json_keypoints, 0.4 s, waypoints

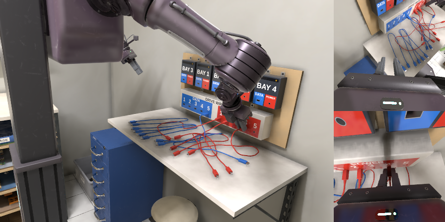R 608 -189 93, 59 0 -81, 1 -100 0, 11. L 447 358 241, 44 -43 -79, -70 -71 0, 23. Base. Camera -198 -738 453, 58 75 -31, 80 -59 5
{"right": {"points": [536.3, -188.9, 190.0, 607.4, -173.3, 93.4, 607.6, -204.2, 93.5]}, "left": {"points": [394.7, 409.8, 335.8, 432.3, 342.6, 241.3, 462.5, 373.0, 241.4]}, "base": [0.0, 0.0, 0.000]}

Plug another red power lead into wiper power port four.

{"right": {"points": [539.2, -189.4, 188.3, 611.5, -179.0, 92.6, 611.6, -199.0, 92.5]}, "left": {"points": [398.0, 409.8, 334.6, 435.2, 342.6, 239.9, 465.4, 373.0, 239.9]}, "base": [0.2, 0.0, 0.001]}
